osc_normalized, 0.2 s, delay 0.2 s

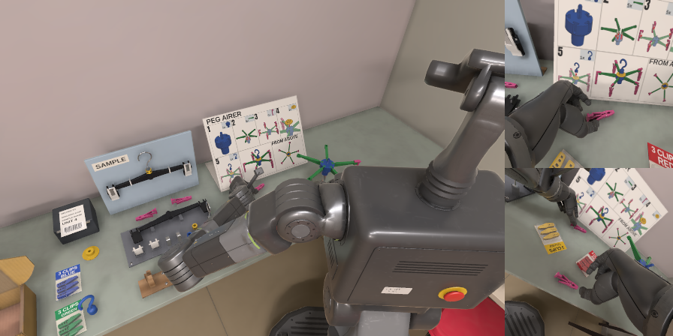R 313 121 899, -1 0 -100, 87 50 -1, 17, tips 15 24 125, 15 69 125, 6 44 74, -10 40 66, -21 39 60. L 451 329 843, 50 -46 -73, -68 -73 0, 21, tips 15 -22 124, 15 -72 125, 7 -44 74, -10 -40 66, -21 -39 59. Base. Camera -364 306 1709, 73 2 -68, 4 -100 1

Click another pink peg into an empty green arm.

[0.000, 0.000, 0.000, 0.000, 0.000, 0.000, 0.65, 0.000, 0.000, 0.000, 0.000, 0.000, 0.000, 0.000, 0.000, 0.000, 0.000, 0.000, 0.000, 0.000, 0.000, 0.000, 0.022, -0.017, -0.047, 0.000, 0.000, 0.000, 0.56, 0.000, 0.000, 0.000, 0.000, 0.000, 0.000, 0.000, 0.000, 0.000, 0.000, 0.000, 0.000, 0.000, 0.000, 0.000, 0.000, 0.000, 0.000]
